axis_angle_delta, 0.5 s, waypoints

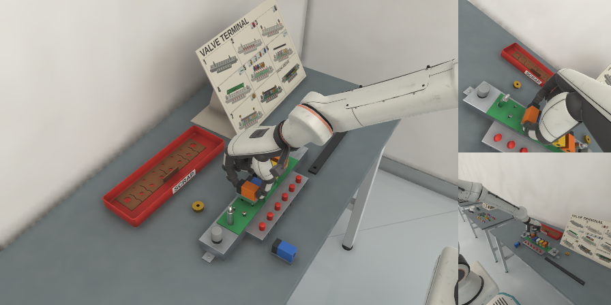R 633 16 913, 0 0 -100, 100 -7 0, 28, tips 21 33 176, 22 100 178, 9 64 89, -14 60 79, -31 59 72. Base. Camera 306 631 1695, 38 -61 -69, -86 -51 -1

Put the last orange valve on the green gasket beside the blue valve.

position: -0.1 0.2 -1.2; rotation: -0.17 -0.40 -0.90 0.5; gripper: 1.3; thumb: 0.2 2.2 -0.5; index: 0.3 -2.3 -0.6; middle: 0.0 0.0 0.0; ring: 0.0 0.0 0.0; little: 0.1 0.0 0.1
